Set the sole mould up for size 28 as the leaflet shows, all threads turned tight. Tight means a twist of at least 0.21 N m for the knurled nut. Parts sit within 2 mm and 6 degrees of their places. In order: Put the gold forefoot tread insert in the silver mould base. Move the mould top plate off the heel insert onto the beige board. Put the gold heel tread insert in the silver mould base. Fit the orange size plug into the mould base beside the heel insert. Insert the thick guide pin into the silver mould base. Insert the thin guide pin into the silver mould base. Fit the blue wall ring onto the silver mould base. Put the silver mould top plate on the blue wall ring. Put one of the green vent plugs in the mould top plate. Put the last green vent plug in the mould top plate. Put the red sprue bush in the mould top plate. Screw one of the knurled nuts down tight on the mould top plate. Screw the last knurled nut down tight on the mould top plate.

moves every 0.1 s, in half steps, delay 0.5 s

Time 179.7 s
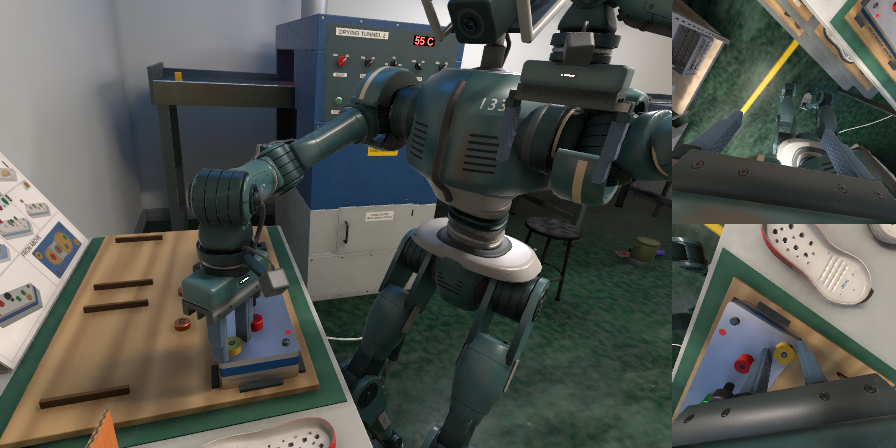C524 R471594352500600500476500403037e475551426 L573533374501600500429501571110e625501326

R500500500500380500500e497492498
R500500500498380499500
R500502500500378500500
R500498500500378500500
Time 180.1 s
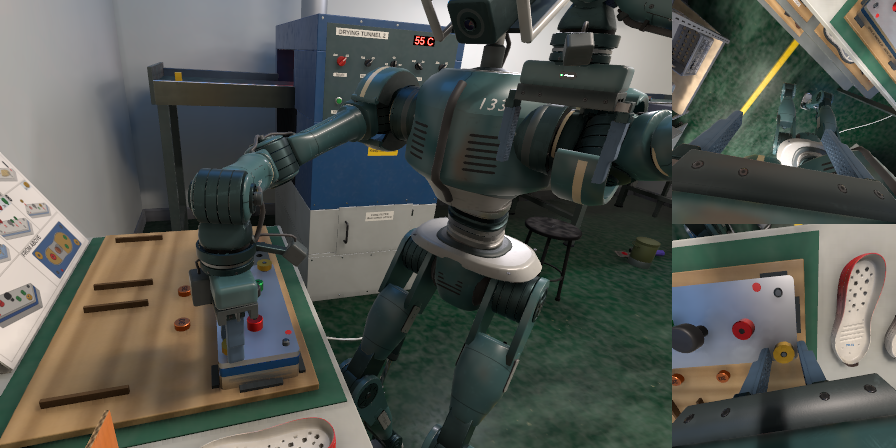C524 R471594352500600499561499421037e473548427 L573533374501600500429501571110e625501326

R500498500501380498500
R498500499500380497500
R500500500500380497500
R499500502500378500500
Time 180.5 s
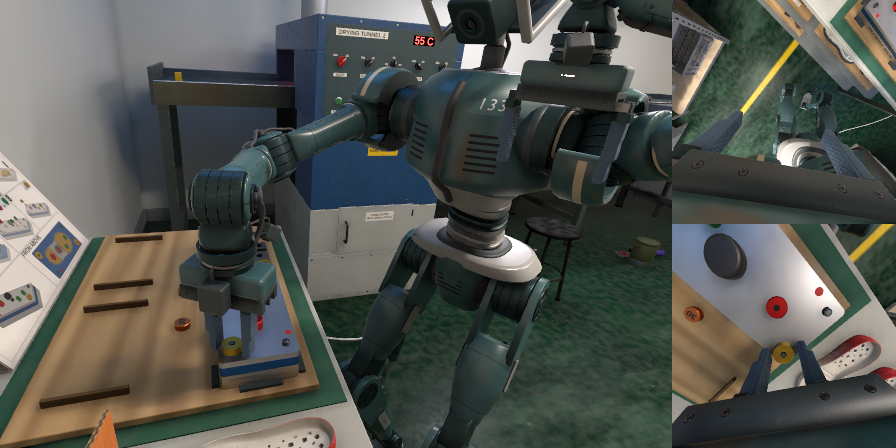C524 R471594352500600500600500498037e472546427 L573533374501600500429501571110e625502326

R500500500500378500500e499496502
R500500500498380499500
R500500500500380497500
R500500500500378500500
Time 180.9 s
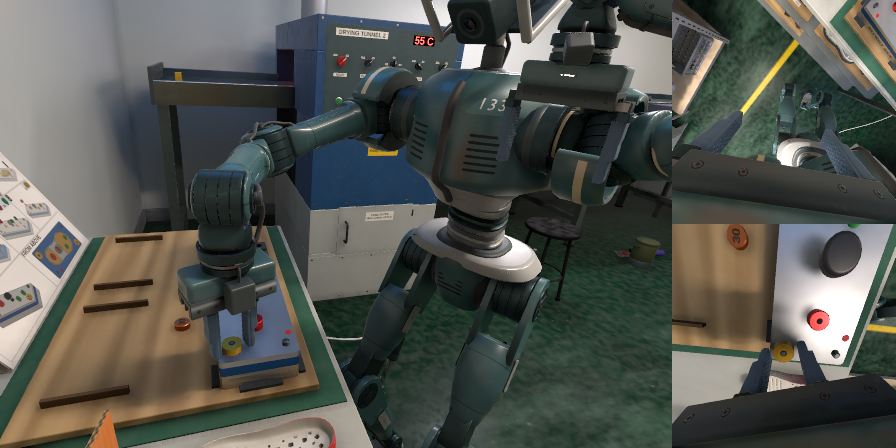C524 R471594352501600500565500576037e471543427 L573533374501600500429501571110e625501326

R501500498500380500500
R500500500500380500500
R500500500501380498500
R500500500501394498478
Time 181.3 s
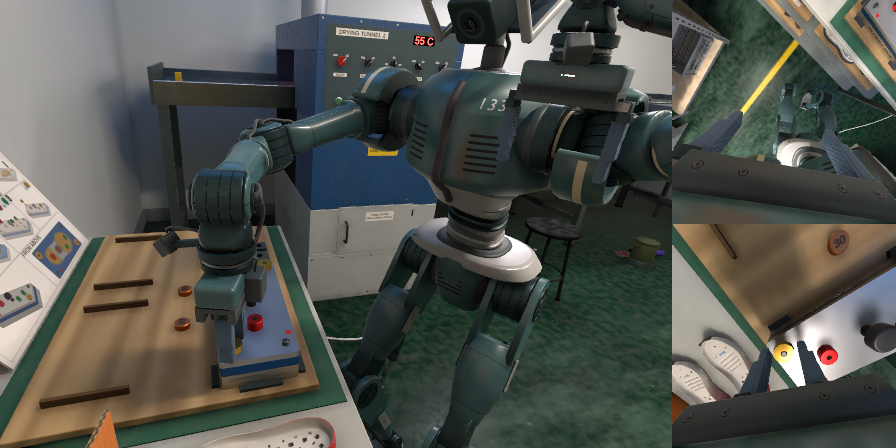C524 R471594352501600499481501598037e470542428 L573533374501600500429501571110e625501326

R500500500500474500500
R500500500499562502500e500510503
R500500500500604500500
R500500500500612500500
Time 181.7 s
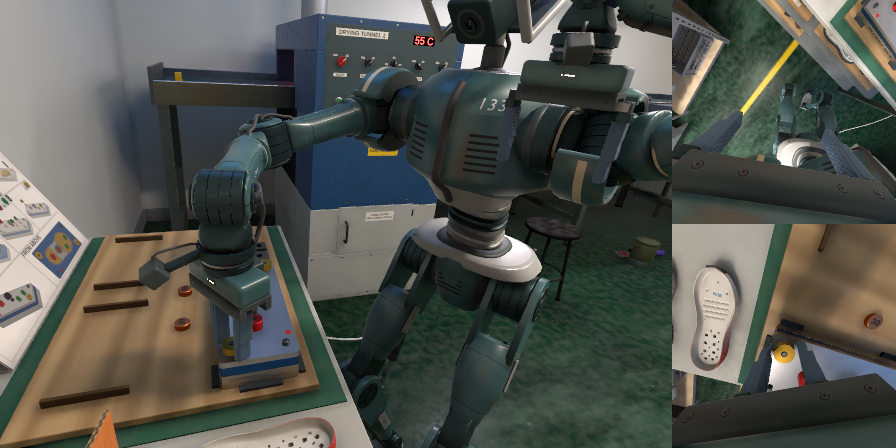C524 R471594352500600500412500547037e470540427 L573533374501600500429501571110e625501326

R500500500500614500500
R500500500500614500500
R500500500502612501500
R500500500502614501500
